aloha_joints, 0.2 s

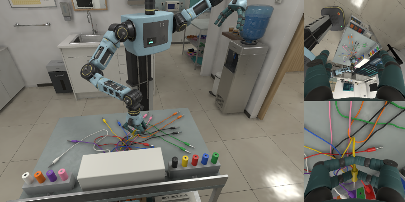R joints 6 51 -19 99 48 -86 -11, 420 -371 78, 3 -2 -100, 86 50 2, 0, tips 19 -4 107, 19 5 106, -19 11 107, -19 -11 107. L joints 147 51 -124 87 -37 93 31, 453 227 546, -1 -40 -91, 100 -3 0, 112, tips 19 66 131, 19 -66 131, -19 -66 131, -19 66 131. Torso joints 866. Base. Camera 991 -684 734, -66 49 -57, 60 80 -1
[2.561, 0.898, -2.168, 1.511, -0.651, 1.630, 0.538, 1.00, 0.019, 0.066, 0.131, 0.019, -0.066, 0.131, -0.019, -0.066, 0.131, -0.019, 0.066, 0.131, 0.113, 0.891, -0.327, 1.730, 0.845, -1.506, -0.199, 0.00, 0.019, -0.004, 0.107, 0.019, 0.005, 0.106, -0.019, 0.011, 0.107, -0.019, -0.011, 0.107, 0.866, 0.000, 0.000, 0.000]

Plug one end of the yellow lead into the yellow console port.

[2.561, 0.898, -2.167, 1.511, -0.650, 1.630, 0.537, 1.00, 0.019, 0.066, 0.131, 0.019, -0.066, 0.131, -0.019, -0.066, 0.131, -0.019, 0.066, 0.131, 0.375, 0.779, -0.510, 1.484, 0.811, -1.476, -0.612, 0.00, 0.019, 0.010, 0.092, 0.019, -0.015, 0.083, -0.019, -0.011, 0.085, -0.019, 0.011, 0.083, 0.866, 0.000, 0.000, 0.000]
